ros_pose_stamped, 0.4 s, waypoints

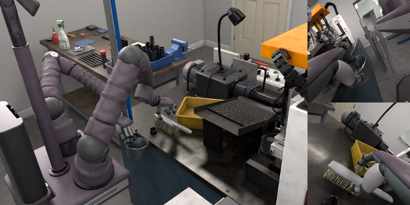R 589 37 76, 13 0 -99, 99 0 13, 42, tips 15 14 139, 23 71 140, 7 71 140, -9 32 70, -22 32 62. L 356 83 5, -10 -43 -90, -16 90 -41, 0, tips 16 -35 139, 20 -50 141, 5 -44 139, -13 -45 137, -27 -51 120. Camera -284 -1085 986, 50 71 -50, 78 -62 -9
right_pose: {position: {x: 0.5886, y: 0.0371, z: 0.0755}, orientation: {x: 0.705, y: 0.706, z: 0.048, w: 0.047}}
right_gripper: {position: 0.0417}
right_thumb: {thumb_x: 0.0152, thumb_y: 0.0142, thumb_z: 0.1393}
right_index: {index_x: 0.0234, index_y: 0.0707, index_z: 0.1403}
right_middle: {middle_x: 0.0066, middle_y: 0.0709, middle_z: 0.1402}
right_ring: {ring_x: -0.0088, ring_y: 0.0322, ring_z: 0.0700}
right_little: {little_x: -0.0220, little_y: 0.0316, little_z: 0.0624}
left_pose: {position: {x: 0.3559, y: 0.0828, z: 0.0053}, orientation: {x: 0.065, y: -0.972, z: 0.217, w: 0.066}}
left_gripper: {position: 0.0000}
left_thumb: {thumb_x: 0.0160, thumb_y: -0.0354, thumb_z: 0.1390}
left_index: {index_x: 0.0203, index_y: -0.0497, index_z: 0.1408}
left_middle: {middle_x: 0.0045, middle_y: -0.0444, middle_z: 0.1387}
left_ring: {ring_x: -0.0126, ring_y: -0.0450, ring_z: 0.1370}
left_little: {little_x: -0.0274, little_y: -0.0513, little_z: 0.1202}

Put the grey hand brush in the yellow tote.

right_pose: {position: {x: 0.5903, y: 0.0361, z: 0.0597}, orientation: {x: 0.705, y: 0.706, z: 0.049, w: 0.048}}
right_gripper: {position: 0.0351}
right_thumb: {thumb_x: 0.0151, thumb_y: 0.0172, thumb_z: 0.1398}
right_index: {index_x: 0.0233, index_y: 0.0664, index_z: 0.1407}
right_middle: {middle_x: 0.0066, middle_y: 0.0666, middle_z: 0.1405}
right_ring: {ring_x: -0.0088, ring_y: 0.0322, ring_z: 0.0707}
right_little: {little_x: -0.0219, little_y: 0.0319, little_z: 0.0623}
left_pose: {position: {x: 0.3559, y: 0.0828, z: 0.0055}, orientation: {x: 0.065, y: -0.972, z: 0.217, w: 0.066}}
left_thumb: {thumb_x: 0.0081, thumb_y: -0.0625, thumb_z: 0.1270}
left_index: {index_x: 0.0188, index_y: -0.0320, index_z: 0.1322}
left_middle: {middle_x: 0.0047, middle_y: -0.0388, middle_z: 0.1352}
left_ring: {ring_x: -0.0111, ring_y: -0.0383, ring_z: 0.1332}
left_little: {little_x: -0.0272, little_y: -0.0510, little_z: 0.1199}
